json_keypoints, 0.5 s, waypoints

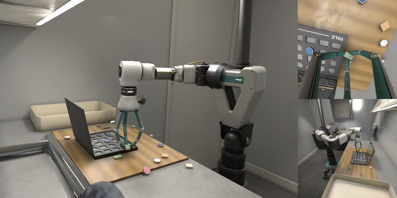R 562 -115 888, 1 0 -100, 29 96 1, 17, tips 0 -15 199, 13 8 199, -14 7 199. Base. Camera 968 600 1228, -57 -80 -18, -82 57 4
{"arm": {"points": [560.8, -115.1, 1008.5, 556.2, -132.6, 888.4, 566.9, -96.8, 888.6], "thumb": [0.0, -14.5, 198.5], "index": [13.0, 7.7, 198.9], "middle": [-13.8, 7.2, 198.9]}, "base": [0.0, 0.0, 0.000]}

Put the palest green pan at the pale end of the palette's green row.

{"arm": {"points": [546.7, -164.5, 1004.7, 547.4, -175.3, 884.6, 547.0, -152.7, 884.7], "thumb": [0.0, -11.0, 196.8], "index": [4.5, 4.1, 196.0], "middle": [-4.8, 4.3, 196.0]}, "base": [-0.1, 0.0, 0.000]}
